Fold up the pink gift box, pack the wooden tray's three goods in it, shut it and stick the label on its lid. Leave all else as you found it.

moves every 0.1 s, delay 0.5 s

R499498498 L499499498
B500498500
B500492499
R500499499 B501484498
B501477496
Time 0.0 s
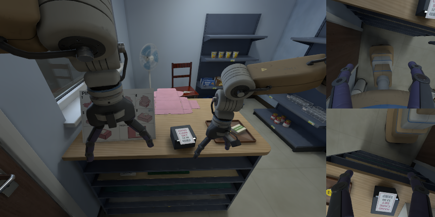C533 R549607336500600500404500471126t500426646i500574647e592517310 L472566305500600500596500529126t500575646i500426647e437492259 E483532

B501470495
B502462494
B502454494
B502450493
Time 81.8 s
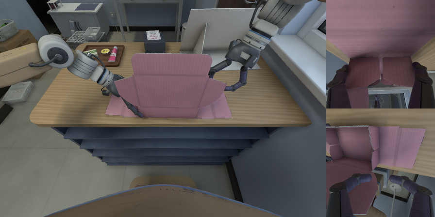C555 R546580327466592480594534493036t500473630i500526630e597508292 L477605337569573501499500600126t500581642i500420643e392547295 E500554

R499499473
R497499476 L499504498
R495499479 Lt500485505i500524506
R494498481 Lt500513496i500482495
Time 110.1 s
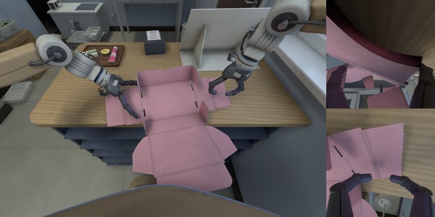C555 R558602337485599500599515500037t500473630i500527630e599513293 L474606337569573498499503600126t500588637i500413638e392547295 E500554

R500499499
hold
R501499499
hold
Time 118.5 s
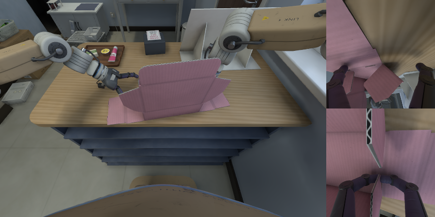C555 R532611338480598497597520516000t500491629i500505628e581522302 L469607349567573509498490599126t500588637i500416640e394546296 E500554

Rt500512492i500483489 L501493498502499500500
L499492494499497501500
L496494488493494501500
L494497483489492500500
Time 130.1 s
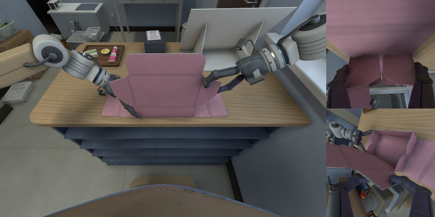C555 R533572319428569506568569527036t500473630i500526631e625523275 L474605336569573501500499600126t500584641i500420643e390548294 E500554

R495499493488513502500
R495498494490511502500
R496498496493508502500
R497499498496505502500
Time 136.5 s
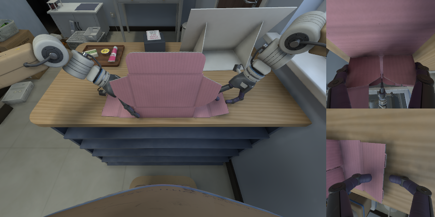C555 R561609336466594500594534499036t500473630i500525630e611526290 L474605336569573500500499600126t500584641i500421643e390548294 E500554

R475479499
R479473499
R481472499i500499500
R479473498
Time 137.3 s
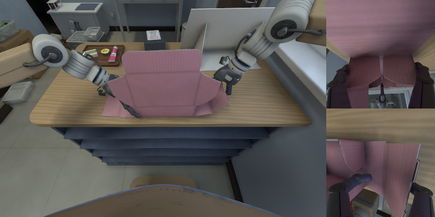C555 R544599336466594500594534499038t500473630i500528631e603521294 L474605336569573501500499600126t500584641i500421643e390548294 E500554

R468492499500500499500i500496499
R467498499500500498500
R468505499500500497500i500496499
R470508498501500497500
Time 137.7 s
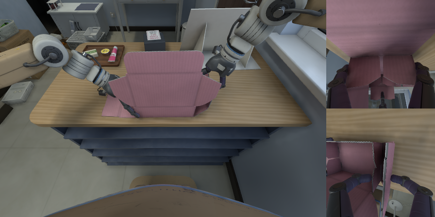C555 R534590336466594500594534499038t500473630i500528631e596516296 L474605336569573501500499600126t500584641i500421643e390548294 E500554

R483493498i500485498
R501474498i500476497 Lt500475510i500530509
R519466498i500471495
R531470498i500474494
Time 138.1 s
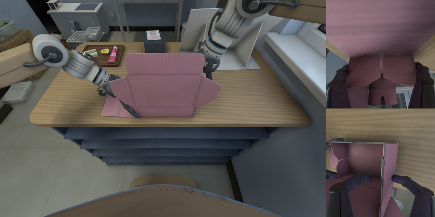C555 R521587336469595500595531499044t500473630i500534631e584513299 L473605336568573501500500600126t500584640i500421643e390548294 E500554

R540481499i500484495e526486488
R545490499499500501500e529489487
R545499498i500506502
R545506498500500501500i500511504
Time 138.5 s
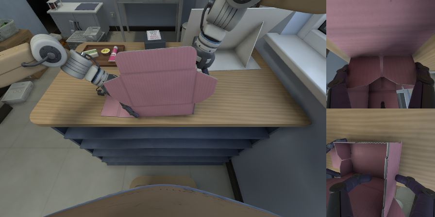C555 R519581336472596501596528499044t500473630i500534632e579510299 L473605336569573501500499600126t500584641i500421643e390547293 E500554

R543512499500500502500i500512504
R542516499500500502500i500508502
R540520498500500502500
R537520498500500502500 Lt500477508
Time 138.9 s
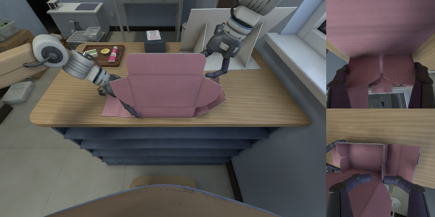C555 R535575336470595500595530499023t500473630i500513627e590504293 L474605336569573501499499600126t500583641i500420643e390548294 E500554

R523512499
R508504499
hold
R499499498500500500500
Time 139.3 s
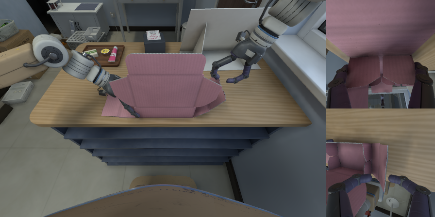C555 R553581336467595501595533499035t500473630i500525631e603507289 L474605336569573501499499600126t500583641i500420643e390548294 E500554

hold
R500499501
R502503511500500501500
R503509521500500503500 Lt500478508i500532509
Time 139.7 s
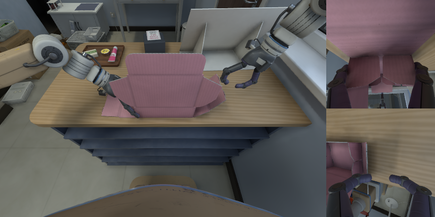C555 R561586336466594500594534499036t500473630i500526631e610511286 L474605336568573501500499600126t500583641i500420643e390548294 E500554

R504512526500500504500
R502514525500500503500
R493516517501500504500
R484518507501500505500t500500501
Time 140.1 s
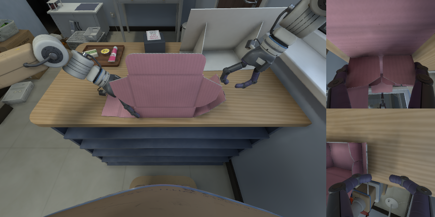C555 R562586337466594500594534499036t500473630i500526631e610511286 L474605336568573501499499600126t500583641i500420643e390548294 E500554

R476512501501500505500
R471502500501501504500t500498502
R469494499500501503500
R469491498500500502500
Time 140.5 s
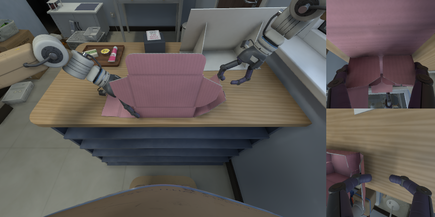C555 R563591347461592499592539499035t500474629i500526631e603515292 L474605336568573501499499600126t500583641i500420643e390548294 E500554

R469494498t500499501
R469499498500500499500t500499501 Lt500479508i500533509
R468502498500500496500
R468504498500500494500
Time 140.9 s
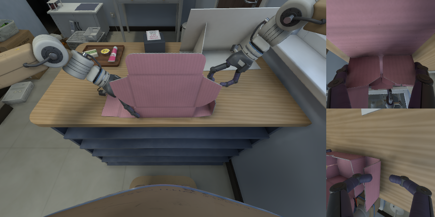C555 R552595349454589500589546499035t500474630i500526631e601520294 L474605336568573501499499600126t500583641i500420643e390548294 E500554

R468506498500500494500
R472507498500500494500
R482505498501500496500t500501500
hold
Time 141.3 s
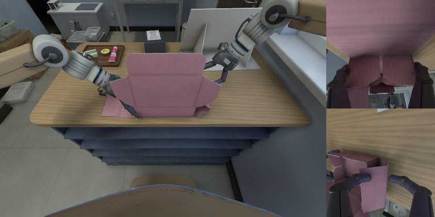C555 R539593349454589500589546499037t500473630i500526631e596520297 L474605336568573501499499600126t500583641i500420643e390548294 E500554

hold
Ri500498500
R500500499500500500500t500505500i500499500 Lt500484507i500525508
R500503499500500496500 L500502497t500495503i500508504
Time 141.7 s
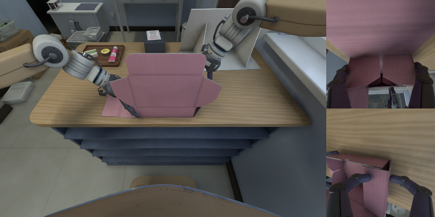C555 R527596349462593500593538499038t500472631i500527631e583520301 L474605336569573501499499600126t500583641i500420643e391548294 E500554

R499506499500500492500 L500501498t500501499i500499499
R500509498500500489500t500501499i500495499 L500500498t500501499i500498499
R501510498500500489500i500494498
R502511498500500489500t500500499i500494498 Lt500498501i500502501
R503511498500500489500t500501500 Li500504502
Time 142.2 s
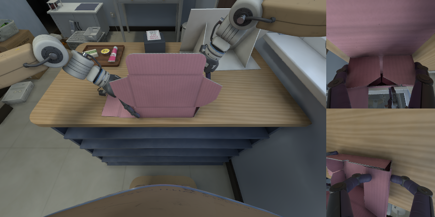C555 R527596349463593500593537499038t500473630i500528631e581520301 L474605336568573501499499600126t500583641i500420643e390548294 E500554

R503512498500500489500t500502500i500497500 Lt500496502i500505502
R504513498501500489500t500503500 Lt500495503i500506503
R504511498501500490500i500498500 Lt500493503i500506503
R504507498500500492500t500504500i500497500 Lt500490505i500512505
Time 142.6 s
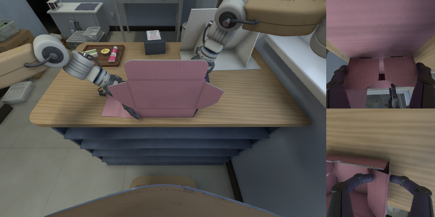C555 R527600349476597500597524499032t500476629i500525630e573519302 L474605336568573501500500600126t500588638i500415640e391548293 E500554

R503503498i500496499 Lt500488506i500518507
Rt500504500i500495499 Lt500488506i500520508
R502499498t500505499i500494498 Li500520507
Rt500505499i500494498 Lt500488505
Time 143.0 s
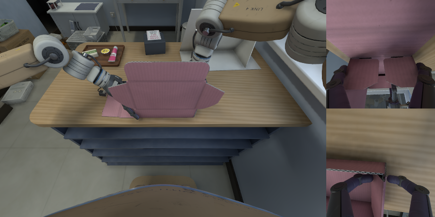C555 R528605349491600500600509500027t500477629i500521629e561521302 L474605335568573501500500600126t500588638i500416640e391548293 E500554

Rt500506498i500493497
Rt500506498i500491497
Rt500507497i500490496
Rt500507497i500489496 Lt500489505i500517506
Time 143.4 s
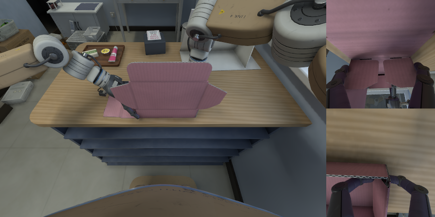C555 R529607349499600500600501500024t500479629i500519629e556522302 L474605336568573501500499600126t500585640i500418642e391548293 E500554

Rt500508496i500489495 Lt500492504i500512505
Rt500509496i500488495 Lt500493503i500510504
Lt500495503i500508504
R501498497500500501500t500509495i500486494 Lt500496502i500506503
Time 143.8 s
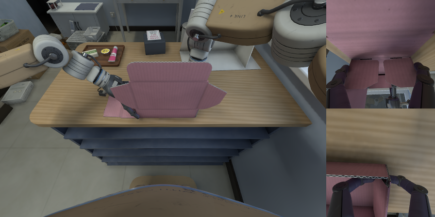C555 R529607349498600500600502500022t500480629i500519629e556522302 L474605335568573501500499600126t500585640i500419642e391548293 E500554

R501497496500500503500
R501497496501500504500t500510494i500484493 L503499499t500497501i500505502
R503501497500500500500 Li500505502
R503503497500500495500t500511493i500483492 Lt500498501i500504502
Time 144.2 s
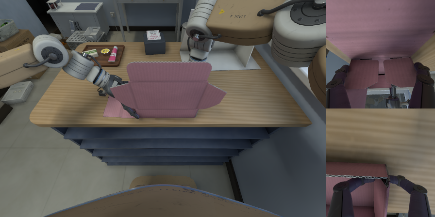C555 R529607349498600500600502500020t500482630i500518629e556522301 L474605335568573501500500600126t500585640i500418642e391548293 E500554

R501502497t500512493i500483492 Lt500496502i500508504
Lt500493504i500514506
R500500498t500512493i500482492 Lt500492504i500517507
R500499498 Li500515506
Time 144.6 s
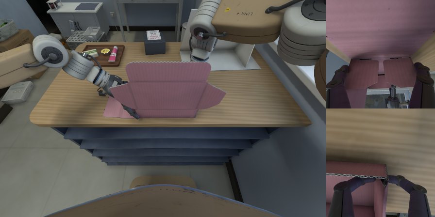C555 R529607348495600500600505500019t500482630i500518629e560521302 L474605335568573500500500600126t500585640i500417641e391548293 E500554

Rt500512492i500481491 Lt500494503i500512505
Lt500496502i500510504
Rt500513491i500480489 Li500508504
Lt500497501i500507503
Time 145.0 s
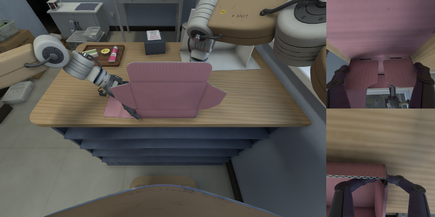C555 R530607348500600500600500500015t500484629i500516628e557522302 L474605336568573500500499600126t500585640i500417641e391548294 E500554

hold
Lt500498501
Lt500496502i500510504
Lt500493504i500515506
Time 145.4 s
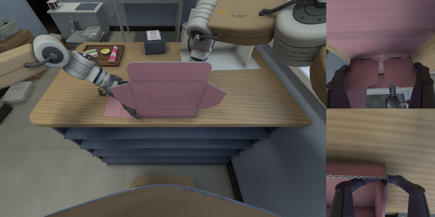C555 R530607349500600500600500499014t500485630i500515629e557522302 L474605336568573501500500600126t500585640i500417642e391548293 E500554

Lt500491505i500517507
Lt500490505i500518507
R500498497 Lt500491504i500517507
R500498497500500500500 Lt500493503i500514506
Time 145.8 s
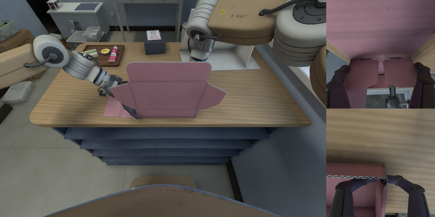C555 R530607349500600500600500500013t500485630i500515629e557522302 L474605335568573500500500600126t500585640i500418642e391548293 E500554

Lt500494502i500512505
Rt500513490i500481490 Lt500496502i500511504
Li500510504
Lt500495503i500512505
Lt500492504i500515506
Lt500491504i500516506
hold
R500498497 Lt500492504i500515506
R500497497 Lt500492504i500516507
R500496497 Lt500491504i500518507
R499496497 Li500517507
Lt500493504i500515506
R500497497 Lt500494503i500513505
Lt500495503i500512505
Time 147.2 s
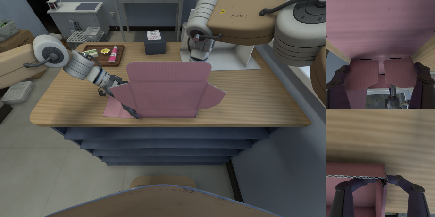C555 R530607348500600500600500499012t500486629i500515629e557521301 L474605335568573500500500600126t500585640i500418642e391548293 E500554

Lt500496502i500510504
Li500508504
R499498498 Lt500497501i500507503
Li500506503
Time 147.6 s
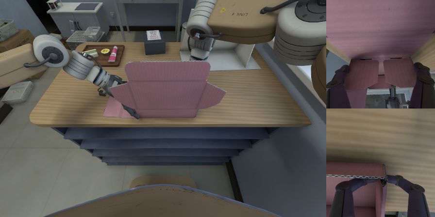C555 R530606348500600500600500499012t500486629i500515629e557521301 L474605335568573500500500600126t500585640i500418642e391548293 E500554

Li500506502
R500499497500500501500t500513489i500479488 Lt500496502i500510504
R500499497500500504500t500514488i500478487 Lt500493504i500513506
R501499497500500508500t500517487i500476486 Lt500490505i500519508
R501498497500500510500t500517488 Lt500487506i500524509
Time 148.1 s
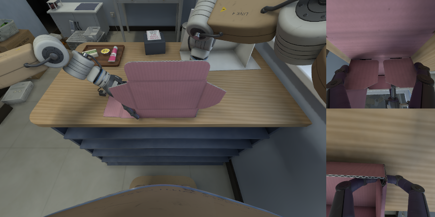C555 R530606348500600500600500499012t500486629i500515629e557521301 L474605335568573500500500600126t500585640i500417642e391548293 E500554

R501498498500500510500 Lt500489505i500522508
R500498498500500510500 Lt500492503i500516506
R499498498500500510500 Lt500494503i500512505
R499498498500500508500 Lt500496502i500509504
